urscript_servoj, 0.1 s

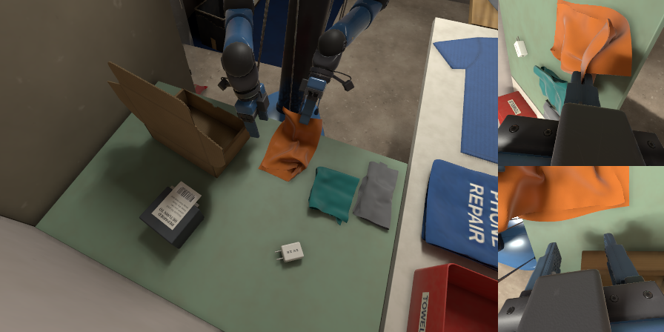R joints -28 25 82 13 -101 -61, 522 72 98, -1 24 -97, 100 4 0, 60. L joints -10 -25 125 -10 -55 -76, 435 189 84, 71 3 -70, -70 -3 -71, 3. Torso joints 703. Base. Camera 944 262 702, -41 -23 -88, -44 90 -2
servoj([-0.4829, 0.4399, 1.4348, 0.2264, -1.7625, -1.0729]) # right
rq_move(92) # right
servoj([-0.1693, -0.4396, 2.1812, -0.1810, -0.9669, -1.3185]) # left
rq_move(248) # left
set_torso([0.703])
set_base([0.000, 0.000, 0.0000])

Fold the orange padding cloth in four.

servoj([-0.1377, -0.3311, 2.1863, -0.1166, -1.2015, -1.3866]) # left
rq_move(255) # left
